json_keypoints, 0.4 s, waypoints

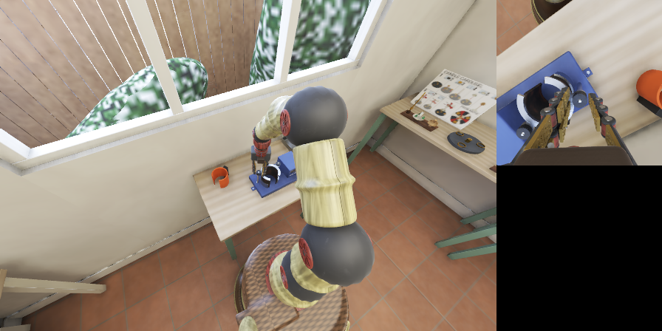R 523 -97 146, 1 0 -100, 40 92 0, 34. Camera 46 162 922, 55 -23 -80, -38 -93 0
{"arm": {"points": [522.5, -96.9, 265.9, 512.6, -121.3, 145.8, 533.9, -72.1, 146.0]}}

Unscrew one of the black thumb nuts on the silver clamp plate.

{"arm": {"points": [522.9, -95.7, 266.6, 503.5, -113.7, 146.5, 543.6, -78.2, 146.7]}}
